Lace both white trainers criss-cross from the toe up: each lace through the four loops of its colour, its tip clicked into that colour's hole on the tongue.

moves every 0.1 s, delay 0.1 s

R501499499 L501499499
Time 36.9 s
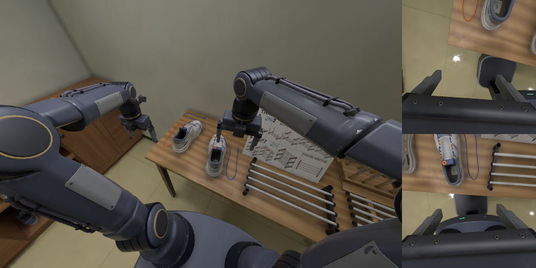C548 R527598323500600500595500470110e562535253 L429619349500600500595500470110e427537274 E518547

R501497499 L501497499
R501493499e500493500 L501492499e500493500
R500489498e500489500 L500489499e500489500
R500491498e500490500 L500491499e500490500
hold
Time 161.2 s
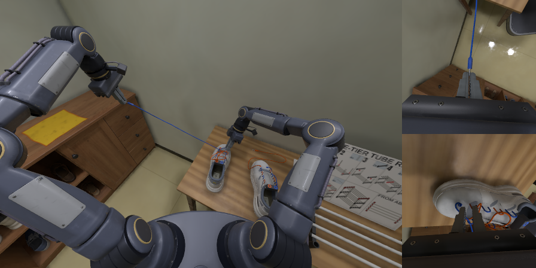C549 R534661359467590472499470405013e589579312 L414584364506598521483522404002e401549277 E500549

R514462510e500492496
R512467509e499494497 Le497503502
R506482504
hold
hold
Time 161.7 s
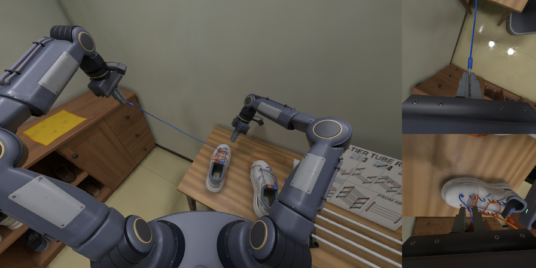C549 R539648363467590472499470405013e589576310 L414584364506598521483522404002e401550277 E500549

hold
hold
hold
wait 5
R501499498501498500500 L508501502500499499500
R501498498502496501500 L518503505500497498500
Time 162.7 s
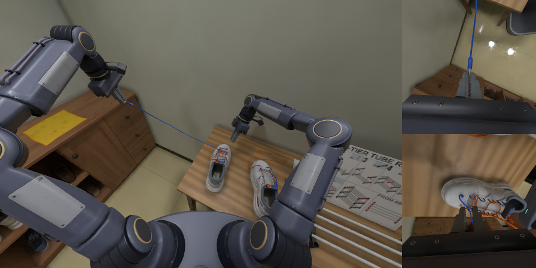C549 R539648363467590472499470405013e589576310 L414584364506598521483522404002e401550277 E500549

R502498497503493502500 L532506511499495496500
R503499496504491503500 L542508514499494495500
R504499495505489504500 L540508514499495496500
R504498495506489504500 L533506511499495497500
R503498494506488504500 L528505509499496497500
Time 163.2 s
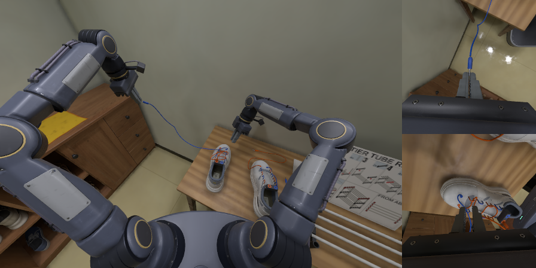C549 R540647362467590473513476404013e591575308 L430588370510597520492521403002e404552285 E500549

R503498494506488504500 L527505509499496497500
R503498494506488504500 L527505509499496497500
R503498495506488504500 L528505509499496496500
R503498495505488504500 L528505509499496496500
R502498495505488504500e507504496 L529506510499496497500
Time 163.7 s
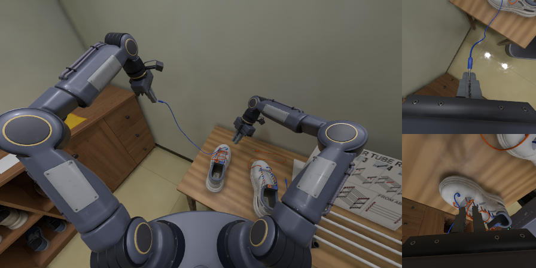C549 R542647359466591475535488407013e594575305 L444591375514597519500519402002e409554294 E500549

R503498494506488503500e508504495 L538508513498494496500
R503498494506488503500 L548510517498492495500
R503498495506489504500 L551513517498490495500
R503499495506488504500 L549517514498488495500e525514525
R503498494506488503500 L542521509498486495500
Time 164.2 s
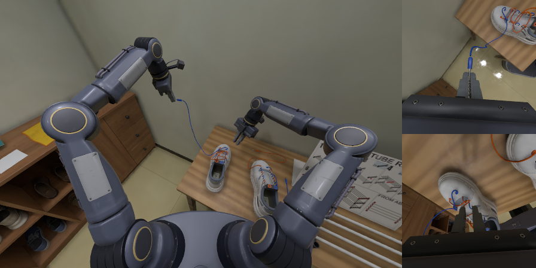C549 R543646357465591477554500416013e598575302 L465596383519597517514515402002e420559305 E500549

R502497494506488503500 L537525506497483495500
R502497494506488503500 L535527503497481495500
R503498495506488503500 L534528503498480496500
R503498495506489503500 L533528503498481496500
R503498495506489503500 L533529502497481495500
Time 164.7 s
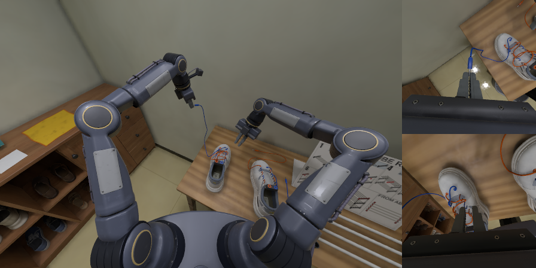C549 R545645355464591480571512430013e601575299 L485609387521596519544508410002e429563312 E500549

R503498495506488503500 L531532501497480496500
R502499494506488503500 L527534500498480497500
R502498494506488503500e507506497 L519539496499480498500e509508507
R502498494506488503500 L511545493499480498500
R502498495506488503500 L505549491500480499500
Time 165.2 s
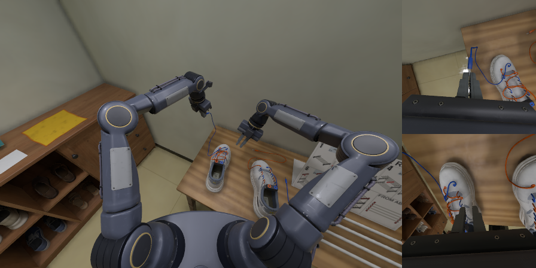C549 R546645353463591482582523448013e604576295 L500626388519596522572501431002e436567317 E500549

R502498495506488502500 L503550489500480500500
R503498495506488502500 L502549486501481500500
R502498494506488502500 L500547483501483499500
R502498494506488503500 L497541477502488499500e503500500
R502498495506488503500 L494536472502492499500
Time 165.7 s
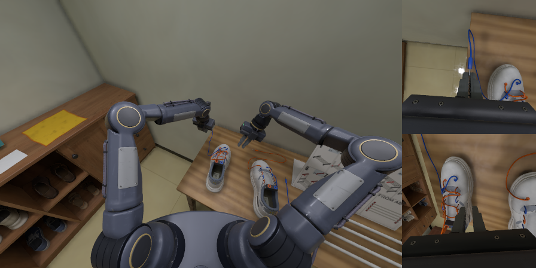C549 R548644350463591484590531470013e607577292 L502652382512595527591501459002e440568318 E500549

R502498495506488502500 L492533468502495499500
R502498494506488502500 L492532465502496499500
R502498494506488502500 L491531465502497499500
R503498495506488502500e507507496 L492530466502497499500
R502498495507488502500 L493527470502497499500
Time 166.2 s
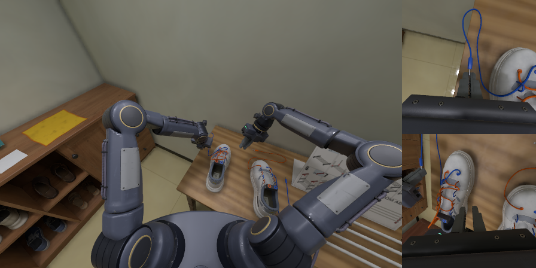C549 R549643348462591485593537494013e610578289 L499670366510594532595501468002e443564315 E500549

R503498495507488502500 L494524475
R502498495506489502500 L495518482
R502498495506488502500 L496514487500499500500e509503502
R502498494506488502500 L497508493e505503502
R502498494506488502500 L498505496501500500526e503503502
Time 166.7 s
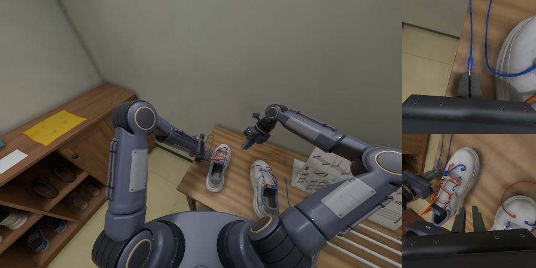C549 R551643346461591488590540518013e613580286 L496682355510593534596500471002e451563314 E500549

R502498495506488502500 L499502498e501502501
R502498495506488502500 Le500501501
R502498494507488502500 L499496499499500500500
R502498494507489502500 L499492500498500500500
R502498495507488502500 L500491503494500502500
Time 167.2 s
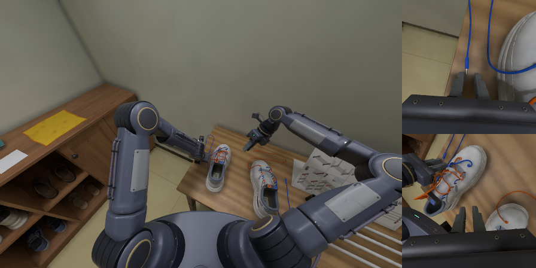C549 R552642344460591490582540541013e616583283 L496683354510593534596501471027e451563315 E500549

R502498495506488501500 L501492506490499503500
R502498495506488501500 L501494507485499505500
R502498494506488501500e506509495 L501496507483500505500
R502498494507488502500e506510495 L502497507482501505500
R502498495507488502500 L502497507482501505500
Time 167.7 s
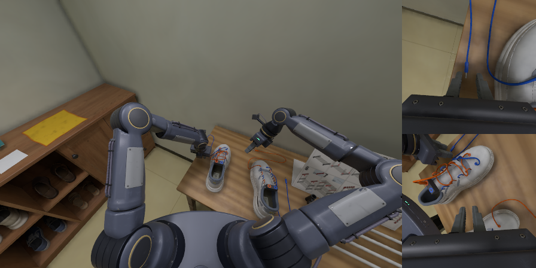C549 R554642341460591492569536562013e619585279 L497680357503599516596501472028e444570319 E500549

R502498495506489501500 L502496507482500505500
R502498495506490501500 L502496507484500505500
R501498496505492501500 L501496506486500504500
R500498497503495500500 L501497503490500503500
R500499498501497500500 L499498501495500502500
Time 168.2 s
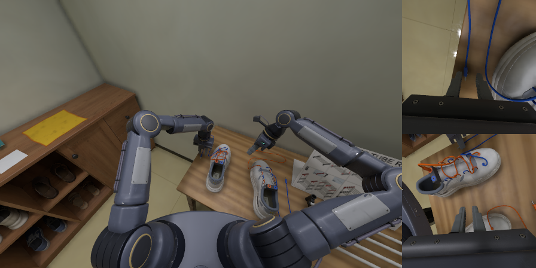C549 R555641339458591494555530578013e621588276 L498678361495599485596500471028e447583326 E500549

hold
hold
hold
L498503500500499500489
L496506501500498500500
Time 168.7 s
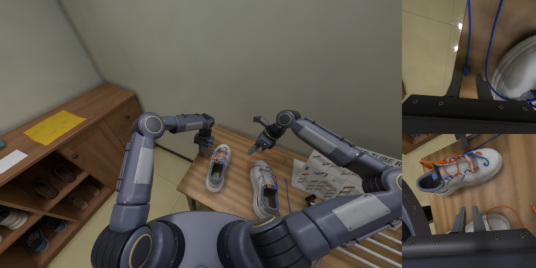C549 R556641339458591494553530580013e621588276 L498678362493598481596501471028e449585327 E500549

L495510502500497499500
L495511502
L497511501
L499509499500499500500
L499506499
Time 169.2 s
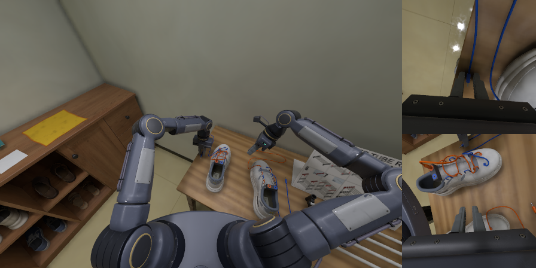C549 R556641339458591494553530579013e621588276 L497683363495598480597500474017e448588328 E500549

L499503499
hold
L499501500500500500483
hold
hold
hold
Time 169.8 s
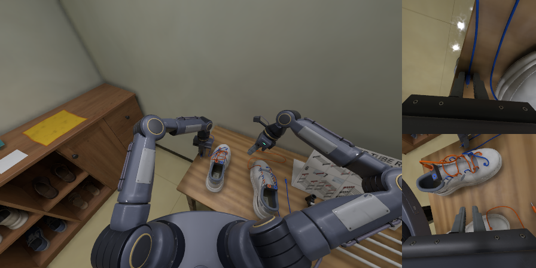C549 R556641339458591494553530579013e621588276 L497684363495598479597500475015e449589329 E500549

hold
hold
hold
L500497498500498500500
L499491497499495500500
L499482497498489500500
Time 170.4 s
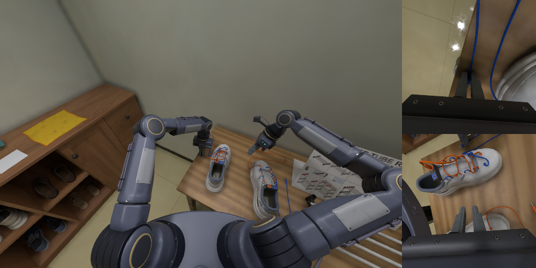C549 R556641339458591494553530579013e621588276 L497684363495598479597500477007e449589328 E500549

L499476496497485500500
L500475496498483501500
L502476495500482501500
L503479495501480501500e494485494
L503482495502480501500e494485493
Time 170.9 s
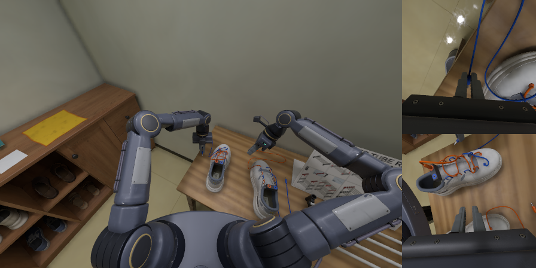C549 R556641339458591494553530579013e621588276 L498672361500597477600501505007e447582326 E500549

L503484495503481501500e496484492
L504484495503481501500e498483491
L504484495503481501500e498484491
L504484495503481501500
L505484495503481501500
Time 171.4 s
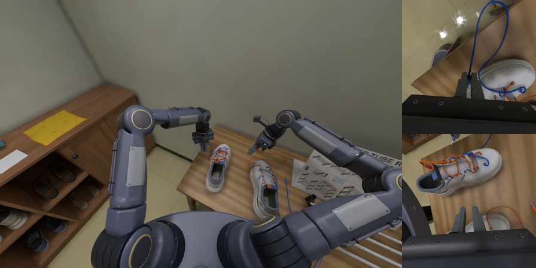C549 R556641339458591494553530579013e621588276 L500664359506598483592502539007e444573322 E500549

L505485495502482501500
L509487496501483503500
L513489497499484507500
R499499499 L517491498498487511500
R499500499 L520493498497488514500
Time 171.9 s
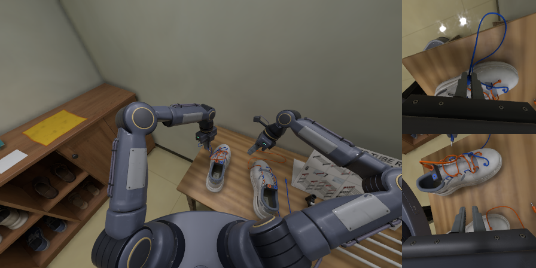C549 R556641339459591494553530579013e621588276 L505657358503599486575507566007e449567318 E500549

R498504499 L522493499498489515500
R496510500 L522494499498489515500
R494518501 L521497497499490513500
R492525501 L521502495499492511500
R492528501e501516510 L517507493500495507500
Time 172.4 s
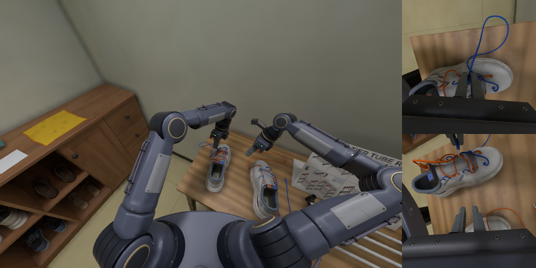C549 R554647340458591493553530579013e621590277 L516655357482596480557527578007e470574317 E500549

R491528501e501517510 L514510492500498503500
R493522501500501499500e500514509 L508509493
R495514500 L505506495
R498506500
hold
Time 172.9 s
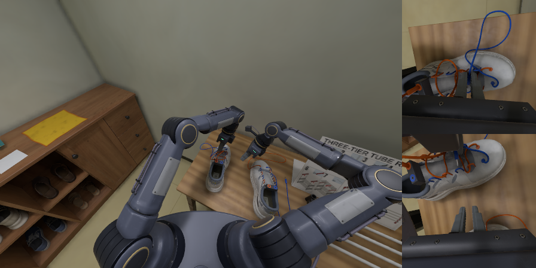C549 R551658340459591494554530579013e621596281 L522659354478595479553530579007e479579317 E500549

L499500499
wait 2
L499499499
hold
R496500500500500501500 L500499499499500500500
R491501501501500503500 L501499498498499499500
R486502503503501505500 L502500497498499497500
R481503505505502506500 L502501496497498496500
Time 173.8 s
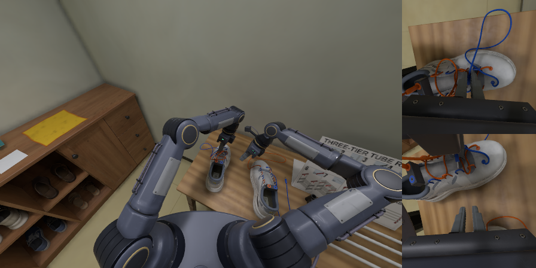C549 R550659341457590494553530579013e621598282 L523660354478595478553531579007e479580317 E500549

R477504505505502507500 L503502495496498494500
R476505506505503508500 L503503494495497492500
R477505506505503507500 L504502494494497491500
R479505505505503506500e501516503 L504502495495497492500
R482504504504502505500 L505501495496498494500
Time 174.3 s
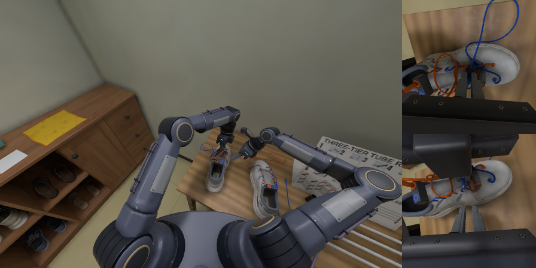C549 R539661344447585503553530579013e622603284 L525661352490595470553530579007e475581319 E500549

R487502502503501505500 L503501495497498495500
R492501501502501503500 L502500496498499497500
R494501501
hold
hold
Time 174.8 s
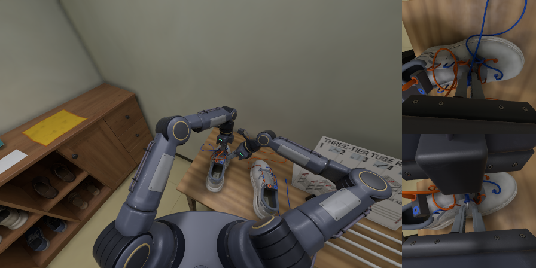C549 R533663346441581509553530579013e622607285 L527661350498594465553531579007e472581321 E500549

L499499499
R499499499500500501487
hold
hold
hold
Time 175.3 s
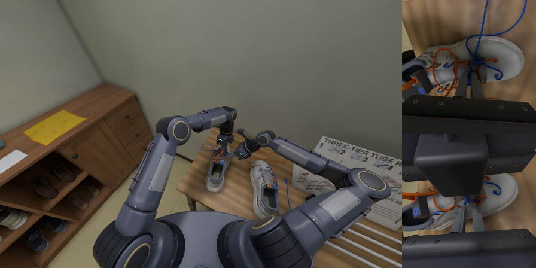C549 R533663346441580508553531579013e622608285 L527661350498594465553531579007e472581321 E500549

hold
hold
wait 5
L498499498
hold
hold
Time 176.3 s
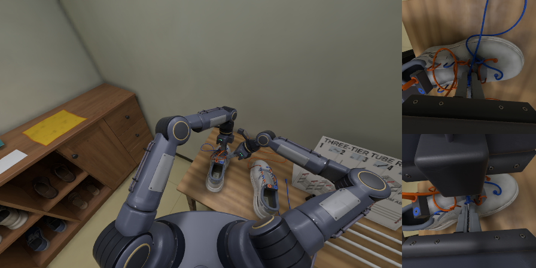C549 R533663346440580508552531579002e622608285 L526661350498594465553530579007e472581321 E500549

hold
L499499499500500500510
L499499499500500500506
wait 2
R501499498500500499500 L496497502499500498500
R503498496499499497500 L491492507497499496500
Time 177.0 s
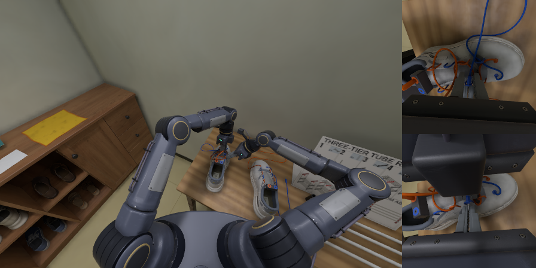C549 R533663346441580508553531579002e622608285 L526661350498594465553531579013e472581321 E500549

R506498495497498495500 L487490510496498494500
R507498494496497494500 L485494509496497493500
R508496494495497492500 L486499507496497493500
R508494494493496490500 L489502504496498494500
R510492494492496488500 L494502502
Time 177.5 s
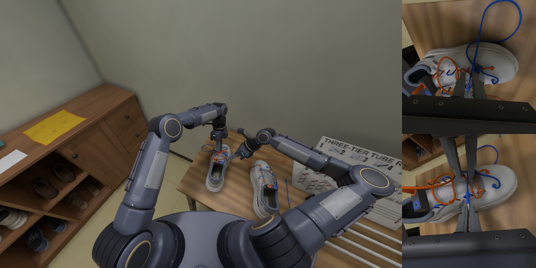C549 R536662344448585502553530580002e620603286 L521659355508591460553530579013e464582323 E500549

R512491494492495487500
R516488492492495487500
R520485490492496489500e493485505
R521483492496495491500 Le497504503
R517484498502492493500
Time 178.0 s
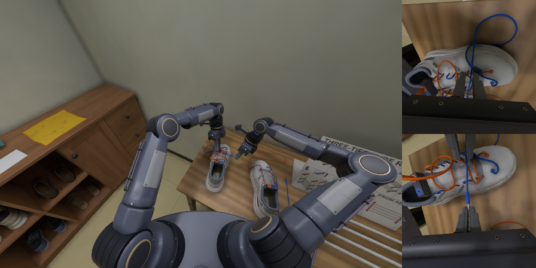C549 R544657340467593486553530579002e615592291 L520660355511590458553531579013e463583324 E500549

R514485503506488494500
R515484505507486494500
R516482505508485494500
R517481506508484493500
R517481505507484493500
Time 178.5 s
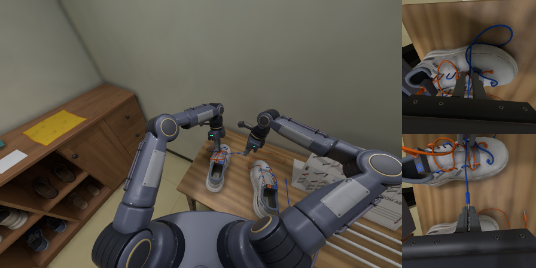C549 R553649342481598489538518591002e614586288 L520660355511590458553531579013e462584325 E500549

R517481506506484492500
R520480505506485493500e500493494
R524477503506488494500
R531473499506491496500
R537469497506495498500
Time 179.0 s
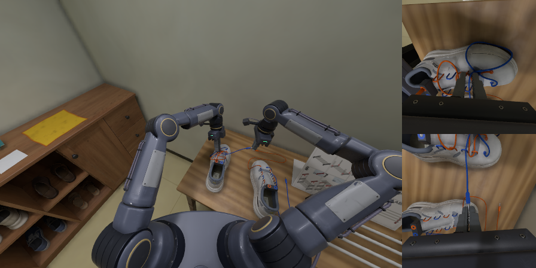C549 R564639345495600497513504599002e614580284 L520660355511590458553531579013e462584325 E500549

R541466495505497499500e508491469
R542466495505497499500
R542466495505497499500
R542465495506497499500
R542465495506497499500e503497478
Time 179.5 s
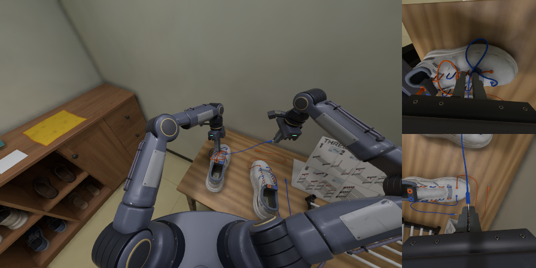C549 R585622343497600507506493600002e617575268 L520660356511590458553531579013e462584325 E500549

R542466495506497499500
R541467495505497499500
R542466495505497499500e496490486
R540467495505497499500e493487489
R540467495505498499500e493487492
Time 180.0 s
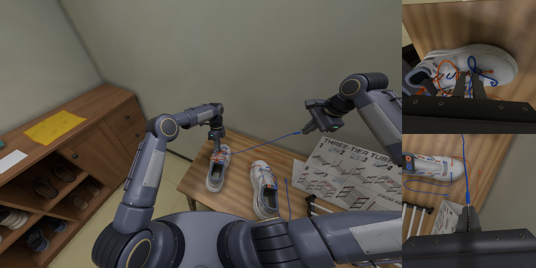C549 R607605341497599517500483599002e617572258 L520660356511590458553531579013e462584325 E500549

R533472496504498499500e492487497
R525479497e492488500
R514487497e495493502 L498494502
R505494498500501499500 L496483506
L495471512
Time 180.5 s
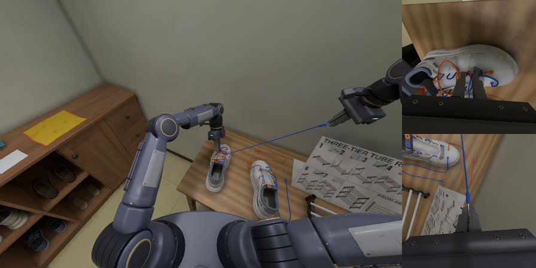C549 R623593340497598522497478598002e614566256 L519659356511590458553531579013e462584325 E500549

L495462516
L495467514
L497482506
hold
hold
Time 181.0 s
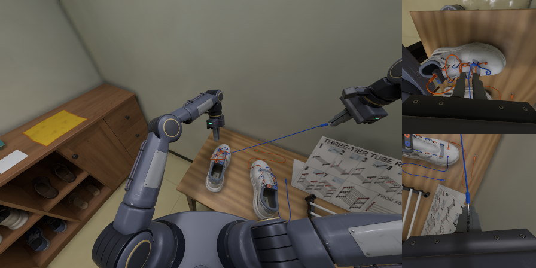C549 R623592340498598522497478598002e614566256 L518645362511590458553530579013e464584324 E500549

hold
hold
hold
R498499499
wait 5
R494500499500502501500 L498499499500501498500
R487502500500506502500 L497499499501504497500
